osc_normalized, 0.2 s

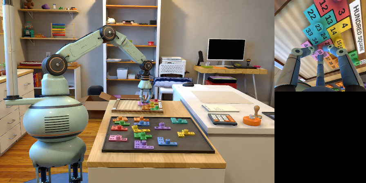R 109 -587 761, -2 2 -100, -98 -18 1, 17, tips 0 -17 146, 13 8 147, -14 9 146. Base. Camera -1521 -6 1197, 93 -30 -21, -30 -95 2

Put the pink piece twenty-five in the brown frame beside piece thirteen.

[-0.004, -0.003, -0.019, 0.001, 0.000, -0.014, 0.97, 0.000, 0.000, 0.000, -0.004, 0.009, -0.003, -0.003, -0.007, -0.005, 0.000, 0.000, 0.000]
